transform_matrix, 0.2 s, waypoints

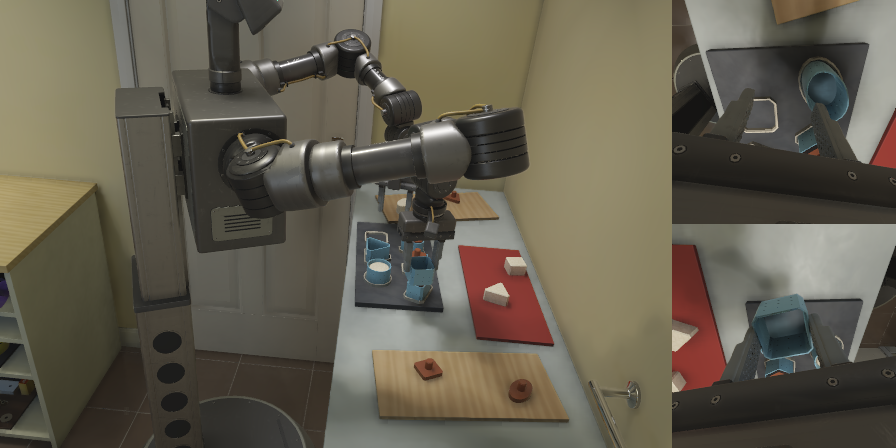R 420 -223 991, 0 0 -100, -99 17 0, 51. L 510 115 943, -1 -1 -100, 80 -60 0, 62. Base. Camera -113 -1131 1647, 30 82 -48, 95 -32 5
right matrix: -0.166 -0.986 0.000 0.420 -0.986 0.166 -0.003 -0.223 0.003 -0.001 -1.000 0.991; gripper: 0.051
left matrix: 0.598 0.801 -0.006 0.510 0.801 -0.598 -0.007 0.115 -0.009 -0.001 -1.000 0.943; gripper: 0.062
base: 0.000 0.000 0.000

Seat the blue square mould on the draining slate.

right matrix: -0.200 -0.980 0.000 0.424 -0.980 0.200 -0.003 -0.167 0.003 -0.001 -1.000 0.991; gripper: 0.049
left matrix: 0.653 0.757 0.003 0.536 0.757 -0.653 -0.006 0.149 -0.003 0.006 -1.000 0.942
